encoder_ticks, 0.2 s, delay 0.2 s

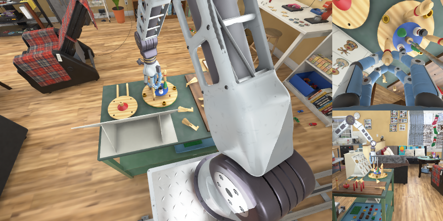R joints -13 43 101 -4 40 62, 772 117 173, -6 -6 -100, 70 -71 0, 13, tips 18 -15 146, 18 14 146, -18 5 146, -18 -5 146. Torso joints 504. Base. Camera 230 174 703, 55 -13 -82, -22 -98 0
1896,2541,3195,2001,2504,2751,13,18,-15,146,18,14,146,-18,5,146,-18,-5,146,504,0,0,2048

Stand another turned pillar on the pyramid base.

1898,2565,3191,2007,2481,2745,0,18,-4,142,18,-1,140,-18,-9,139,-18,9,139,504,0,0,2048
